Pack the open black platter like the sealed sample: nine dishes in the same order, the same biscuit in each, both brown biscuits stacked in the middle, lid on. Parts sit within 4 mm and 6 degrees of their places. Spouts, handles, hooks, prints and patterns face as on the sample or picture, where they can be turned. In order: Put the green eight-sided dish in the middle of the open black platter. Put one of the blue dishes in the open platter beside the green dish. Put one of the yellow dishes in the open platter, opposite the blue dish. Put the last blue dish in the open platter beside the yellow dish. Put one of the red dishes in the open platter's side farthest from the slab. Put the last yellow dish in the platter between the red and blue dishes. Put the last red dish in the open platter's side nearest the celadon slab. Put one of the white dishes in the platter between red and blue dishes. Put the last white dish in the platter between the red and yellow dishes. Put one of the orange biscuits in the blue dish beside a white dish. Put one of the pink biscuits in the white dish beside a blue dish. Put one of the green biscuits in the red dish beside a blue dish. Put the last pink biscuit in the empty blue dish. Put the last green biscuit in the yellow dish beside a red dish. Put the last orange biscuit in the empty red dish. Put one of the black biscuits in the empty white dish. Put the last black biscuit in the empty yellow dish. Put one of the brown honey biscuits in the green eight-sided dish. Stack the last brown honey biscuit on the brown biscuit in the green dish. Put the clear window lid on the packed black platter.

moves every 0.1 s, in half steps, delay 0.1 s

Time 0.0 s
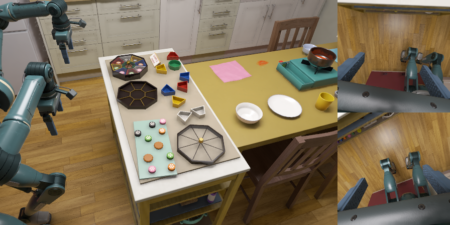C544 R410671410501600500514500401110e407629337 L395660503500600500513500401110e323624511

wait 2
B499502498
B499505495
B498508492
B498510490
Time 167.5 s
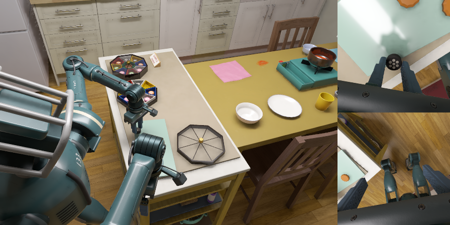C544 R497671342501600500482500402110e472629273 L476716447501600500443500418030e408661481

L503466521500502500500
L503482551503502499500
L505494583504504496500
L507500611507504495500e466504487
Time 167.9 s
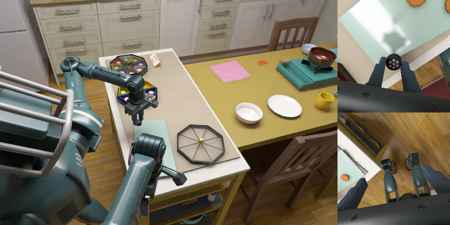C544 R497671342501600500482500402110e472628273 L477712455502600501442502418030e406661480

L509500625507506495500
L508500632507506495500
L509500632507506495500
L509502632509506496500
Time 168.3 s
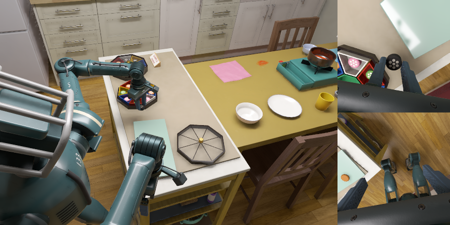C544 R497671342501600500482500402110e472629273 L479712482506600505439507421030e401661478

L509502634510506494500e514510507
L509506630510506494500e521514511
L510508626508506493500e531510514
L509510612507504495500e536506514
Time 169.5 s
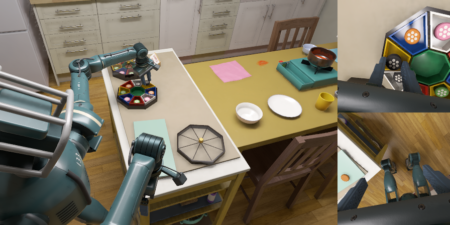C544 R497671342501600500482500402110e472629273 L482716533514598514434520427030e413665482

hold
L502504501
L503510504
L501516503
L500520500
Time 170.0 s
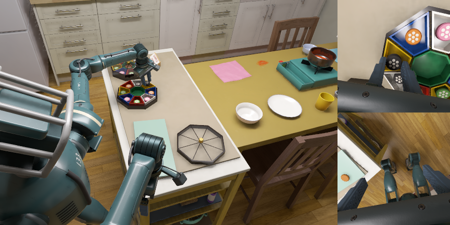C544 R497671342501600500482500402110e472629273 L482717533514598514434520427030e413665482

L501518498
L501514498
L500510500
L500506500
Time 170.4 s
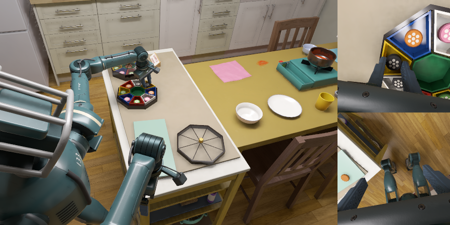C544 R497671342501600500482500402110e472629273 L483721533514598514434520427030e413666482

L500504500
L500502500498500499503
hold
L500500500500500500500
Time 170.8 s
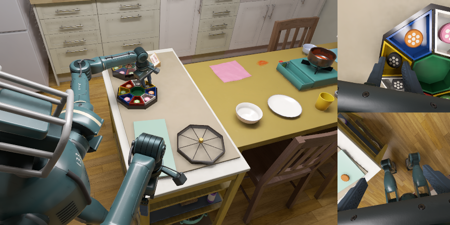C544 R497671342501600500482500402110e472629273 L482721533514598514435520427033e413666483

hold
hold
hold
L498490499
L500478500
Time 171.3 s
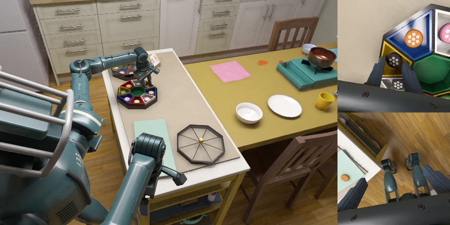C544 R497671342501600500482500402110e472629273 L483721533514598514434520427033e413666482

L500470500
L501466498
L502472492
L504480479500500500520
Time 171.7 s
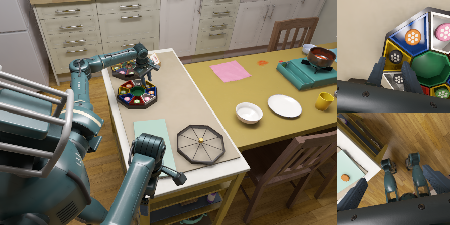C544 R497671342501600500482500402110e472629273 L482715532514598514434520427033e413664482

L510492445497500501500
L518498411496500504500
L523500384496500504500
L526500368493500505500
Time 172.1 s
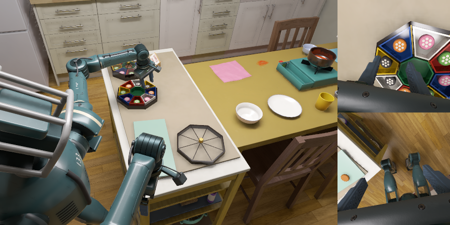C544 R497671342501600500482500402110e472629273 L485713518512598513434517427053e409663481

L525500361493500505500e502502501
L525502361493500505500e513504505
L526502359493500505500e529504508
L527506357493500505500e548506511
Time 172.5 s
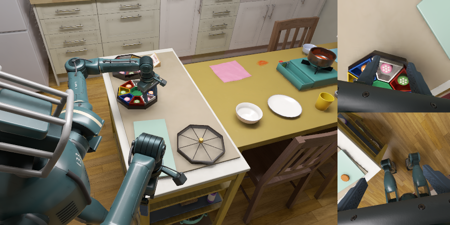C544 R497671342501600500482500402110e472629273 L490713492509599509434513426053e410663481

L528510360493500505500e561510513
L526512359492500507500e576516514
L526516359492500507500
L525518365493500505500
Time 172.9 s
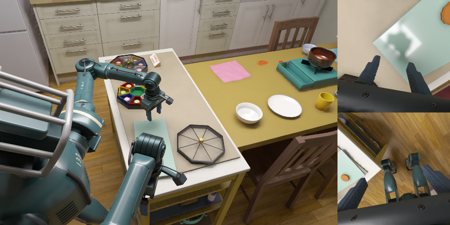C544 R497671342501600500482500402110e472628273 L496715458504600504433506426053e428666485

L522518381494500504500
L519516400494500504500
L514512433
L507506459497500501500
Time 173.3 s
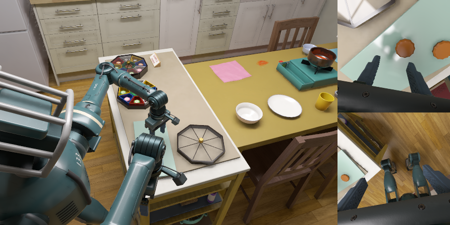C544 R497671342501600500482500402110e472628273 L501719435500600501433501426053e446670484

L503502481
hold
L502500501
hold
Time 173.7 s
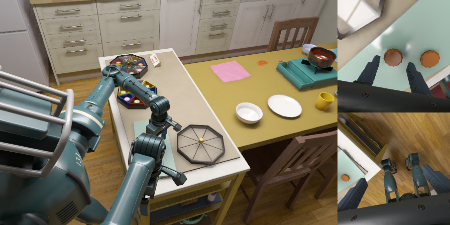C544 R497671342501600500482500402110e472628273 L501719431500600500433500426053e448671483

hold
hold
Re496508503 L499508502e497512501
L497518501
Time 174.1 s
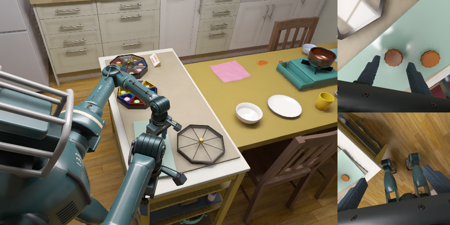C544 R497671342501600500482500402110e472628273 L501719431500600500433500426053e448671483

L497524501
L500524500498500499500
L500522500
L500516500
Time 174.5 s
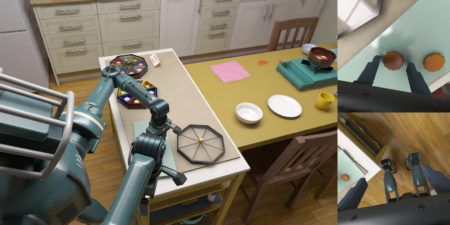C544 R497671342501600500482500402110e472629273 L501725431501600499433500426053e447672484

hold
hold
L500500500500500500487
hold
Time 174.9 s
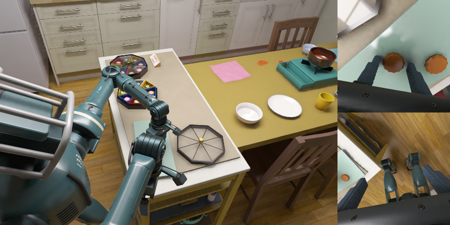C544 R497671342501600500482500402110e472629273 L501726431501600499433500426053e447672484

hold
hold
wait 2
L500488500
L500474500
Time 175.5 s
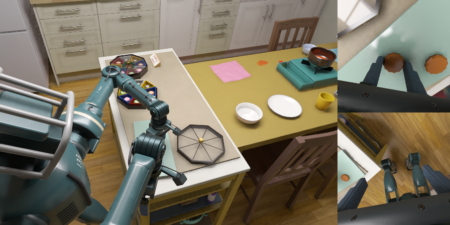C544 R497671342501600500482500402110e472629273 L501726431501600499433500426041e447672484

L500460500
L500454500
L498456508
L494466521
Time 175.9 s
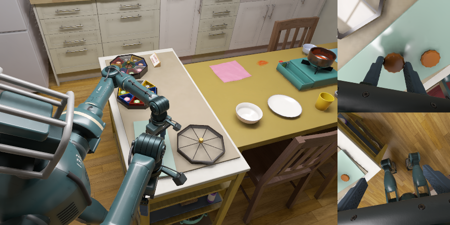C544 R497671342501600500482500402110e472629273 L501717431501600499433500426041e447672484

L482480554
L470494586e411478509
L460500614e386478503
L455500630
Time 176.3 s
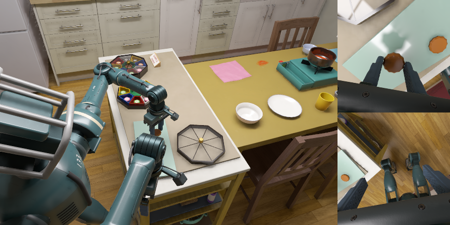C544 R497671342501600500482500402110e472629273 L497713442500600499433500426041e436669485

L452500635
L452500635
L452502635e435494483
L451502637
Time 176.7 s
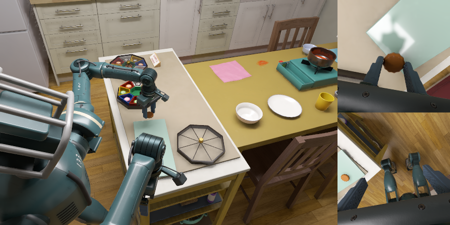C544 R497671342501600500482500402110e472629273 L486713474501600498433499425041e409664481

L453504633
L454508627
L459512616
L465512601504500502500
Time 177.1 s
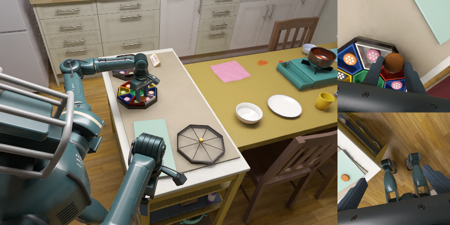C544 R497671342501600500482500402110e472629273 L476715502501600498433499425041e404663479

L475510577e509508504
L483510556
L493508532
L496504516
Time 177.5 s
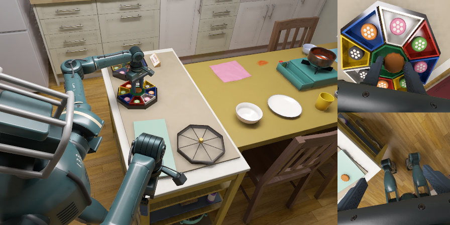C544 R497671342501600500482500402110e472629273 L470717517500600499433499425041e405664480

L499500506
hold
hold
hold
L500506500
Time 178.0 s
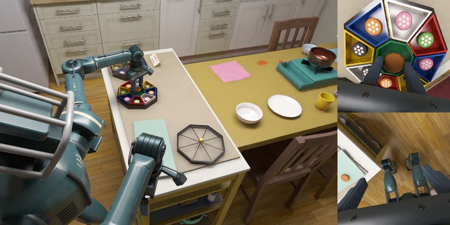C544 R497671342501600500482500402110e472629273 L470717519500600499433500425041e406664480

L500510500
L500516500500502500500
L500520500
L500524500
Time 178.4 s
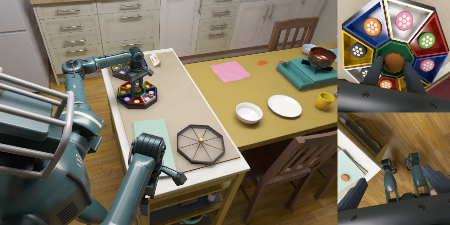C544 R497671342501600500482500402110e472629273 L470719519500600499433500426041e406665480

L500522500
L500518500
L500514500
L500510500
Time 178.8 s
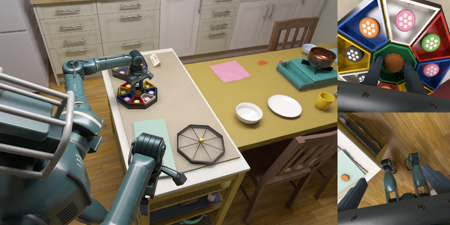C544 R497671342501600500482500402110e472629273 L470724519500600499433500426041e406665480

L500508500
hold
L500500500500500500504
hold
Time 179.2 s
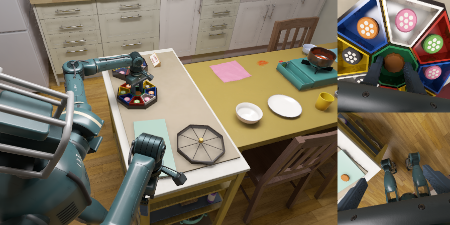C544 R497671342501600500482500402110e472629273 L470726519500600499433500426041e406666480

hold
hold
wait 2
L500490500
L500476500
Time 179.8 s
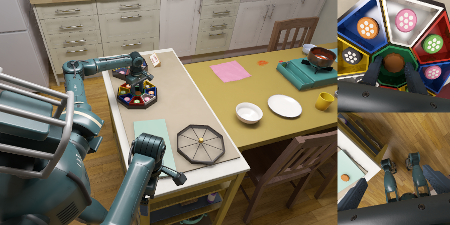C544 R497671342501600500482500402110e472629273 L470726519500600499433500426045e406666480

L500462500
L501456498
L502460492
L504470479500498500508
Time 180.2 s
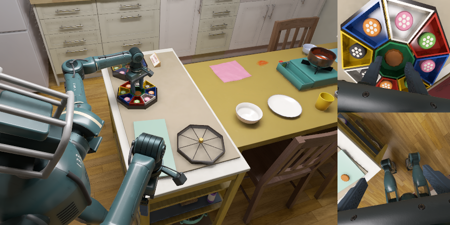C544 R497671342501600500482500402110e472629273 L470718519500600500433500426045e406664480

L509484451
L515494420500496500500
L522500395e483502494
L524500380498496499500e487506495
